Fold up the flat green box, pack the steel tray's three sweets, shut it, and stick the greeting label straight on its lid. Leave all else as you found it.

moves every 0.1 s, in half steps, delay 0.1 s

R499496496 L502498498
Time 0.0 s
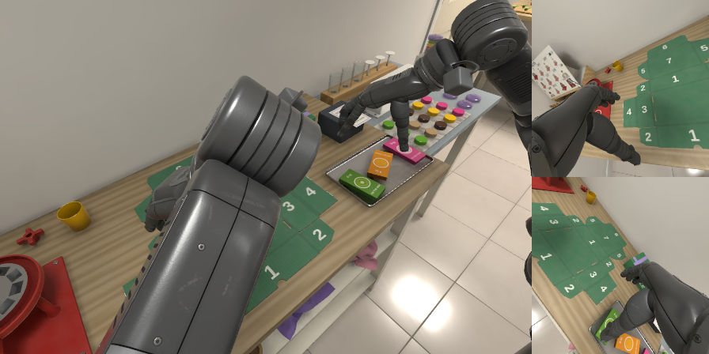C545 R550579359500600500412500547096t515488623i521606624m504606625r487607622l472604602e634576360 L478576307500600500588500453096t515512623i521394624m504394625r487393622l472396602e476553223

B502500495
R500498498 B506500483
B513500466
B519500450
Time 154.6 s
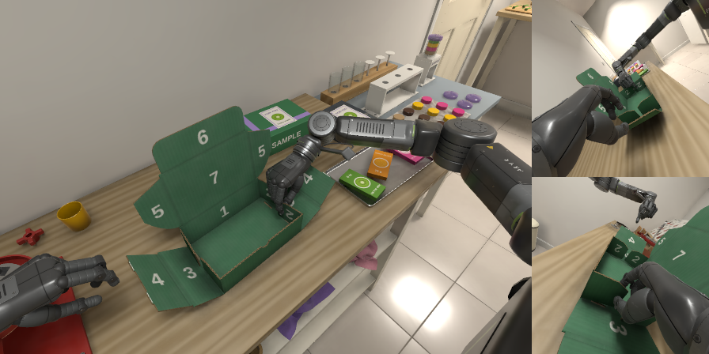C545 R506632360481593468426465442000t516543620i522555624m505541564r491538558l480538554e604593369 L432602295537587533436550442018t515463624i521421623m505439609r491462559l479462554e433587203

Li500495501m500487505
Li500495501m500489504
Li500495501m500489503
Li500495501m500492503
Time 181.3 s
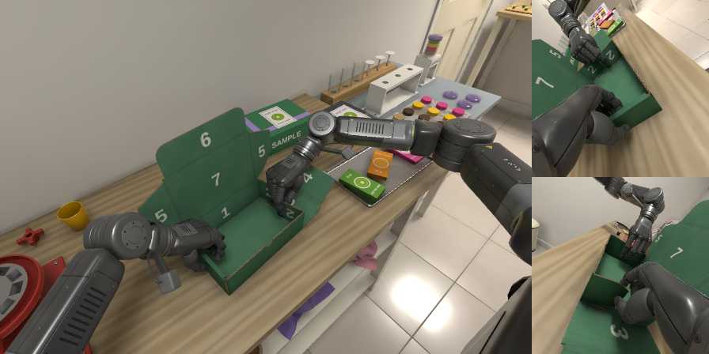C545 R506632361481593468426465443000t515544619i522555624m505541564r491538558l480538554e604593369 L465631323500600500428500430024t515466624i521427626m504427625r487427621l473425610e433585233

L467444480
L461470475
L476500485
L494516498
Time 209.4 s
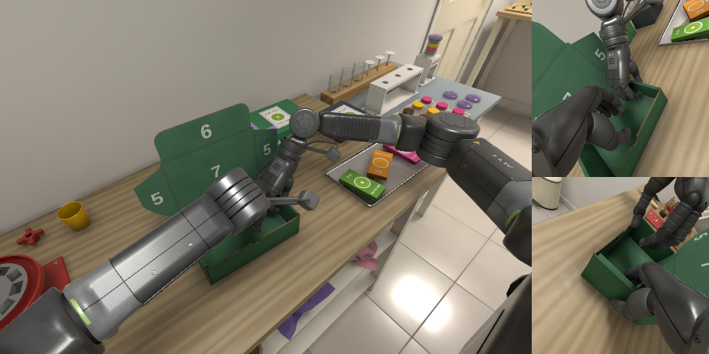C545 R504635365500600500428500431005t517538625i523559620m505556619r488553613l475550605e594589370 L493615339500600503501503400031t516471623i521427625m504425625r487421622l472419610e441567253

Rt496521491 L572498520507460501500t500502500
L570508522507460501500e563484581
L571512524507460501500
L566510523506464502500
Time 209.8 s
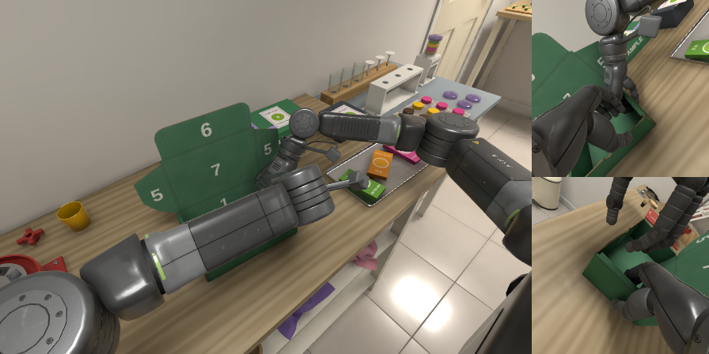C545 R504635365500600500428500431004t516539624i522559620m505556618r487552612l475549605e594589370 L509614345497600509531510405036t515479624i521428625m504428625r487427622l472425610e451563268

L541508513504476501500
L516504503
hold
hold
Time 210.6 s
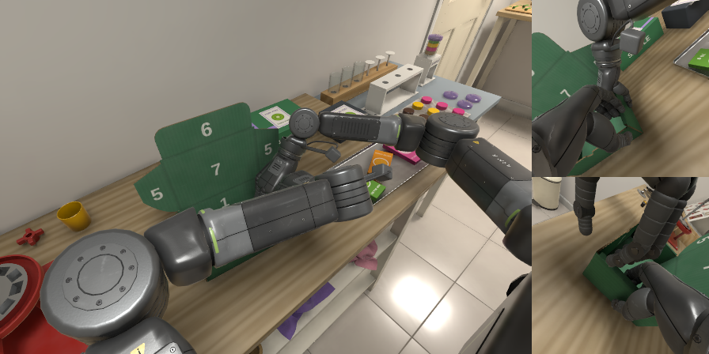C545 R504635365500600500428500431004t516539624i522559620m505556618r487552612l475549605e594589370 L516616347495599511544512411036t515479624i521428625m504428625r487427622l472425610e462562278

L500514497
R500500497 L498512496
R500502497 L500514497m500500501
R500502497 L501520496
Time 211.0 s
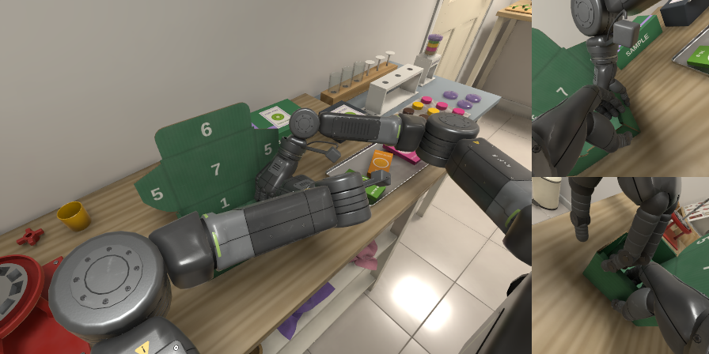C545 R504635365500600500428500431004t516539624i522559620m505556618r487552612l475549605e594590370 L516619348495599512544513411036t515479624i521428625m504428624r487427622l472425610e462564279

R500504497 L499524494
R500506497 L499528494
R500508497 L499530494m500499503e500510503
Rt500520492 L501530493m500498504
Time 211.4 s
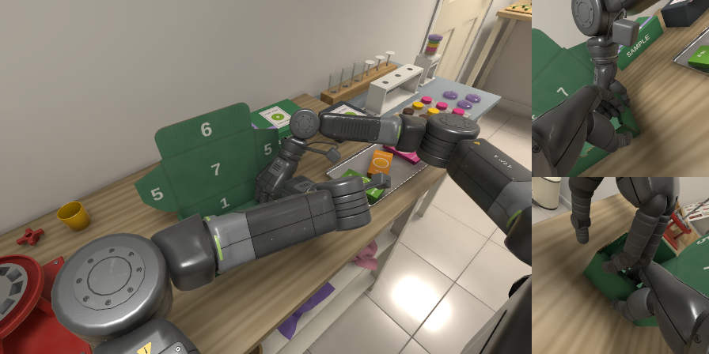C545 R504636365500600500428500431004t516539624i522559620m505556618r487552612l475549605e594590369 L516620348494599513544515411036t515479624i521428625m504429623r487427622l472425610e462565279

Rt499516494r501496498l502497498 Lm501498505
Rl502496498
Rt498516493i500495498l503496498 Lm501498506
Rt497517493l503496498 Lm500497506
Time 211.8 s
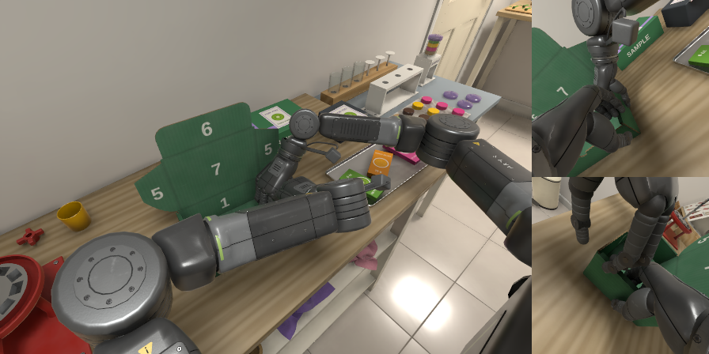C545 R504636365500600500428500431004t517539624i522559620m505556618r487552612l475548605e594590370 L516621348493599514544516412036t515479624i521428625m504429622r487427622l472425610e462565279

Rt496517493l503496497 L502526494m500496506
Lm500496506
Lm500495506
Rt500492500i500504500m500504499r500507503l500507503
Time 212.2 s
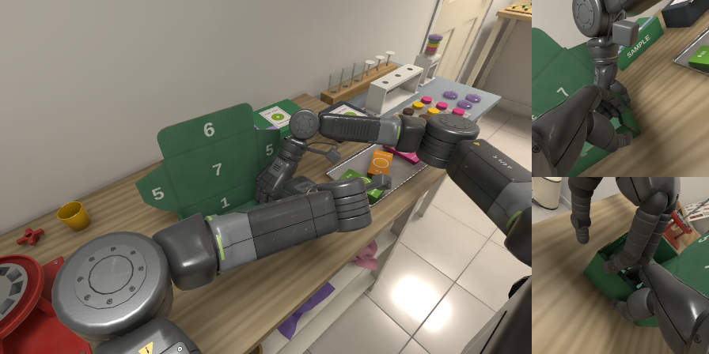C545 R504636365500600500428500431004t516538624i523559620m505556618r487551612l476548604e594590369 L516620348493599514544516412035t515479624i521428625m504429624r487427622l472425610e462564279

Ri499504500r500508504 Lm500494506
Rt501490500i499505500m501506502r500508504l500507503
Rt499487501i498508502m500508504r501508503l500508502 Lm500493505
Rt499494500i499508502m500508503r500508503l500508502 Lm500492505
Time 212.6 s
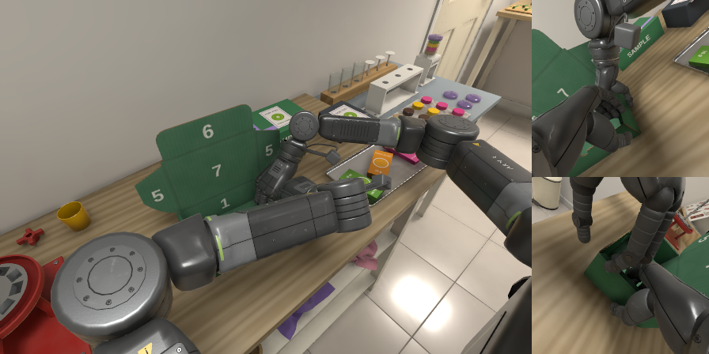C545 R504637365500600500428500431016t516531624i522563620m505560618r487559616l476554607e594591369 L516620348493599514544516412035t515479624i521428625m504430625r487427622l472425610e462564279

Rt499498501i500503502m499508503r500508503l500508502
Rt499502500i500500501r500507502l499507501
Ri500498501m499503502r500506502l499505500 Lm500492505
Ri500500501m500502502l499504500 Lm501491505
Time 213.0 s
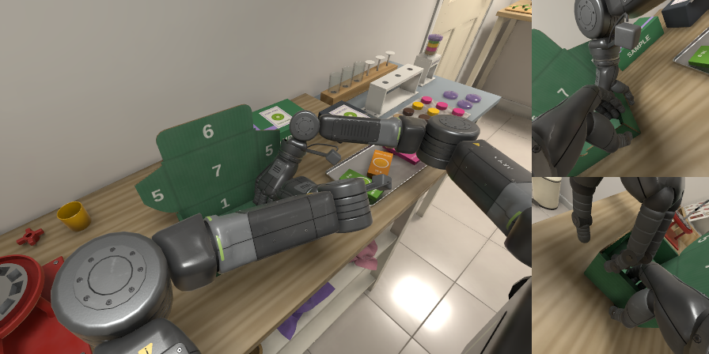C545 R504637365500600500428500431029t515525624i521569622m504570622r488568619l476564610e594591369 L516620348493599514544516412035t515479624i521428625m504429625r487427622l472425610e462564279

Rr500503502l499505500
Ri500501501m500501502l498505500
Ri500501501m500501501l498505500 Lm500490505
Ri500501501l499505500
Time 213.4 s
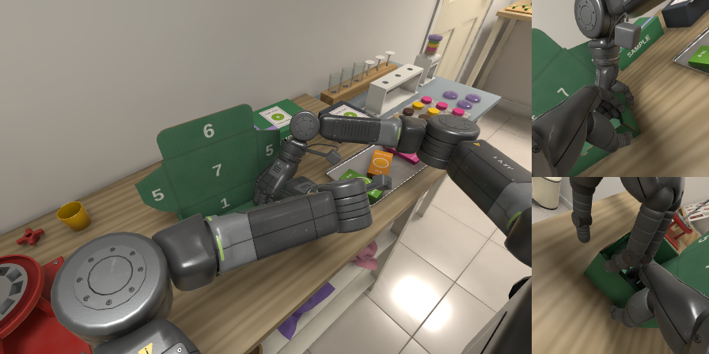C545 R504637365500600500428500431030t515526624i521570624m504572625r488573622l473571610e594591369 L516620348493599514544516412036t515479624i521428625m504429625r487427622l472425610e462564279

Ri500502501
Ri500502501
hold
R499502502 Lm500490504
Lm501489504
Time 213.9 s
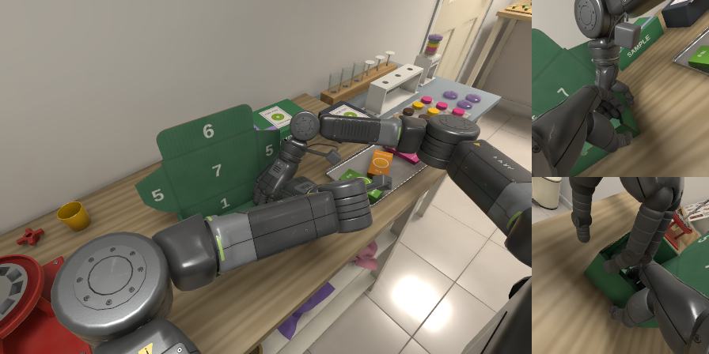C545 R504637365500600500428500431031t515526624i521572625m504573625r488573622l473575610e594591369 L516620348493599514544516412036t515479624i521428625m504428625r487427622l472425610e462564279

hold
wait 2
L500530497
L500532497m500490505
hold
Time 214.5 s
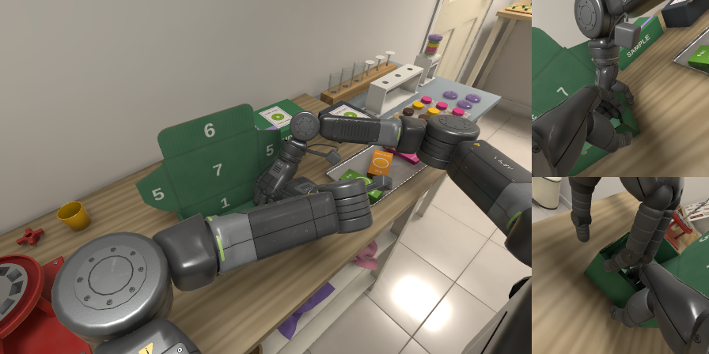C545 R504637365500600500428500431031t515526624i521572625m504573625r488573622l473575610e594591369 L516620347493599514544516412036t515479624i521428625m504428625r487427622l472425610e462565280

hold
hold
L497504497t500506500i500494500m500482505r500494500l500493500
L494476498491504495500t500512500i500488500m500474503r500489500l501491500
L474462497493514496500t500515500i500485500m500472502r500486500l501488500
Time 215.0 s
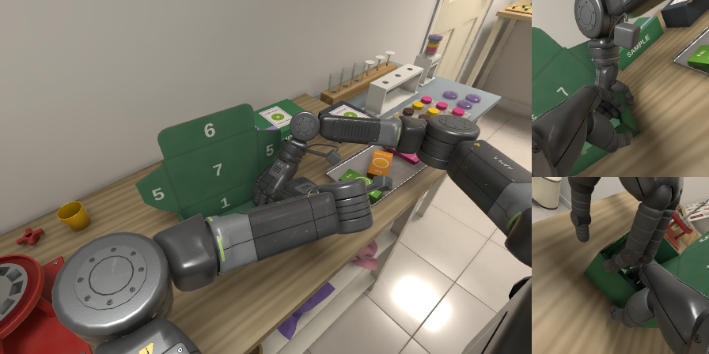C545 R504637365500600500428500431031t515526624i521572625m504573625r488573622l473575610e594591369 L516620347493599513544515411039t515480624i521427625m504426626r487425622l472424610e462564279

L454456493494526498500m500492497
L439468486494536498500m500503498
L429478488494540498500m499505498l499497499e436502427
L428490490494540498500m499505498e442512429
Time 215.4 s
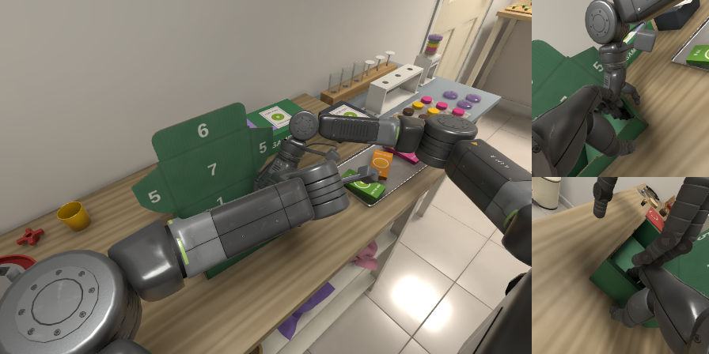C545 R504637365500600500428500431031t515526624i521572625m504573625r488573622l473575610e594590370 L509613347496599509529510405070t515494624i521412625m505407626r487412622l473412610e454562271

L431492492494540498500e451514434
L434496492494540498500e460516441
L435500493496540499500m500500501
L438510493494542501500m500500501
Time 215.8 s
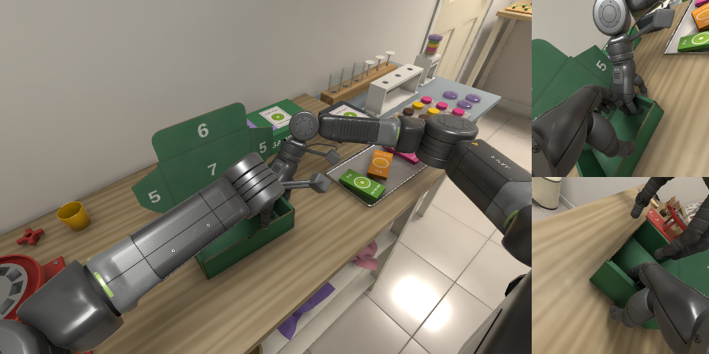C545 R504637365500600500428500431031t515526624i521572625m504573625r488573622l473575610e594590370 L495612345500600506502506400068t515495624i521412625m504412625r487412622l473411609e444564257

L443516497493542502500
L446528500493540502500
L450540501493538502500
L462568499495530503500
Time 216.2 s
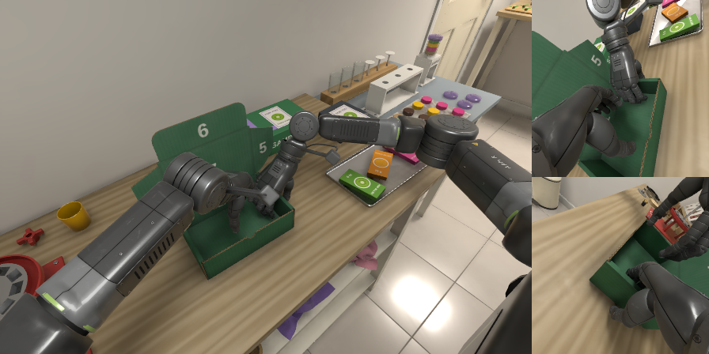C545 R504637365500600500428500431031t515526624i521572625m504573625r488573622l473575610e594591370 L483615344500600501473501404068t515495624i521412625m504412625r487412622l473411609e439570251

L478590498496518502500
L493592496499508502500e500546503
L497574497e500532500
L501548498
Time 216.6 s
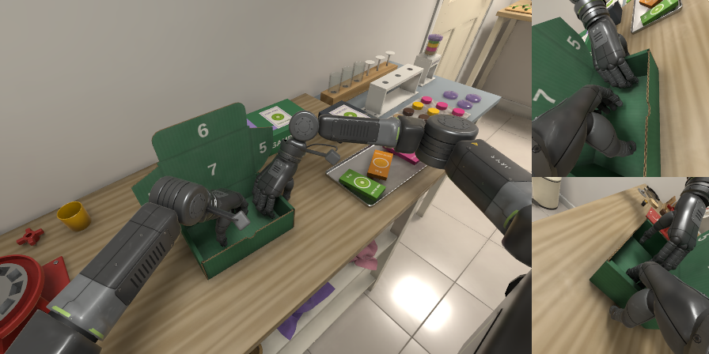C545 R504637365500600500428500431031t515526624i521572625m504573625r488573622l473575610e594591369 L477632344500600497459498409068t515495624i521412625m504412625r487412622l473411609e439580251

L501532498
L501522498
L501528496
L499528494m500498501
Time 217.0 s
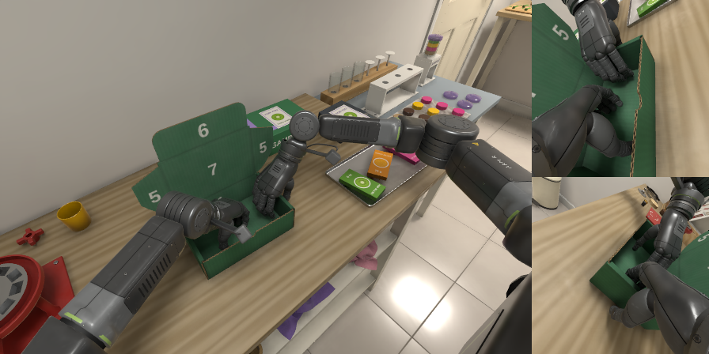C545 R504637365500600500428500431031t515526624i521572625m504573625r488573622l473575610e594590369 L477638345499600500459500409067t515495624i521412625m504413625r487412622l473411609e439583251

Lm500497501
hold
Lm500496501
Li499498501
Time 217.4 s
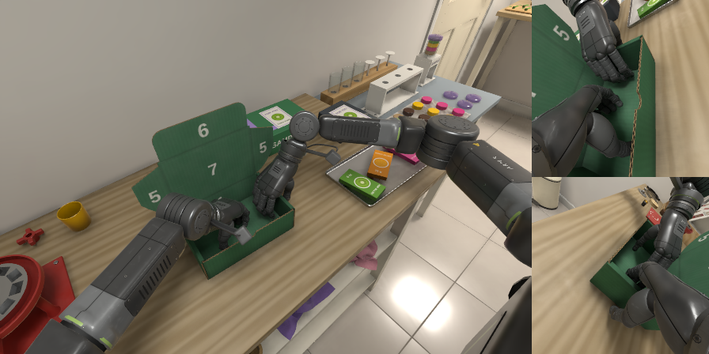C545 R504637365500600500428500431031t515526624i521572625m504573625r488573622l473575610e594591369 L477638345500600501459500409067t515495624i521413625m504414625r487412622l473411609e439584251

R500484500 Lm501495502
R500458500 Lt501499501
R499432502 Lm501495501
R499414502 Li499497500m500494501
R502412501500504500500e500456503
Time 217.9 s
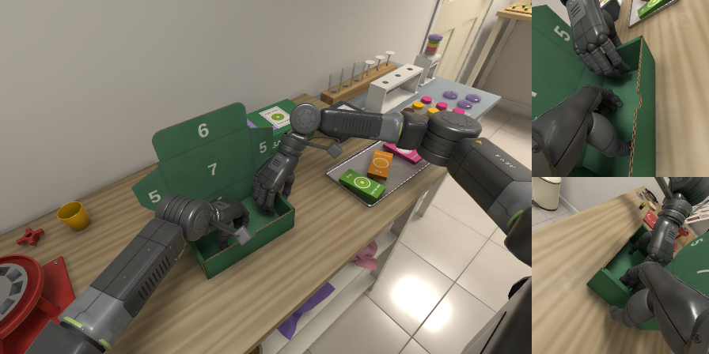C545 R504632365500600500428500431031t515526624i521572625m504573625r488573622l473575610e594588370 L477638345500600501459501409067t515495624i521413626m504413625r487412622l473411609e439584251

R507418504500514500500e513456503
R516440508498524499500e530466501 Lm500494501
R524464512497532500500 Li499497499
R525482513500536500500 Lt501500500
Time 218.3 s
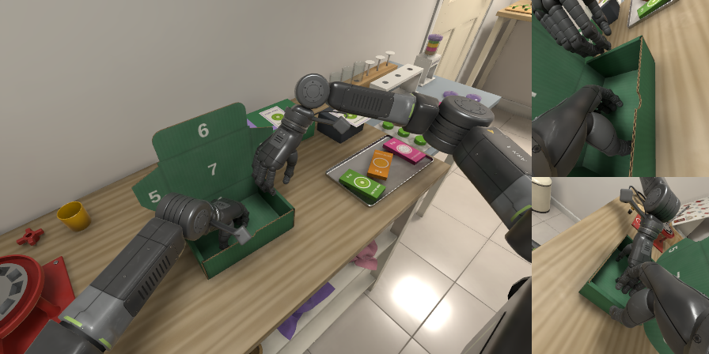C545 R505614365500600500422500437031t515526624i521572625m504573625r488573622l473575610e596580370 L477638345500600500459500409067t515494625i521412626m504412625r487412622l473411609e439584251

R527488514500538500500 Lt500498500i500499500m500499501
R525488513500536500500 Lt500493500i500504501m500501501
R527488512500536500500
R527488512500536500500 Lt500494500
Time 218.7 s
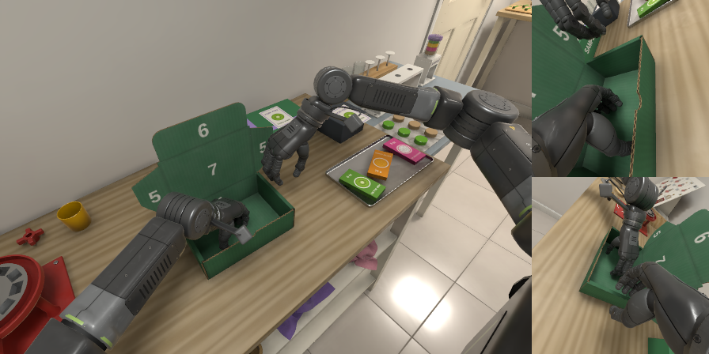C545 R511611368500600500409500459031t515526624i521572625m504573625r488573622l473575610e606578370 L477638345499600500459500409068t515495625i520411625m504413625r487412622l473411609e439584251

R525488513500536500500 Li501503500
R520490511500528500500
R509494505500516500500 Lt500495500i501502500
Lm500499500
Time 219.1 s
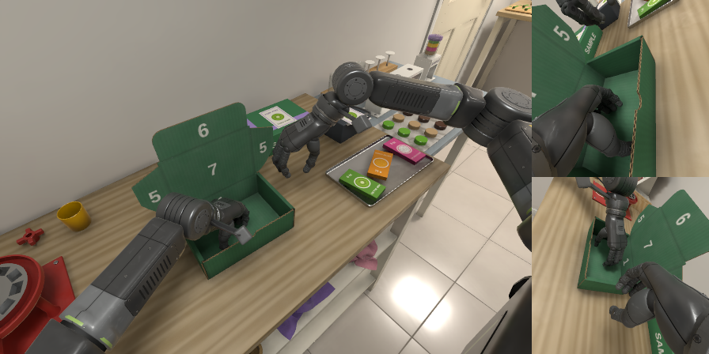C545 R516609370500600500402500481031t515526624i521572625m504573625r488573622l473575610e615576369 L477638345500600501459501409068t515496624i520412626m504414625r487412622l473411609e439584251

Lt500496500
Li500501500
Lt500497500
Rt500496501i500505501m500502500
Rt500485502i500516502m500510501r500505501l499502500 Lm500499501
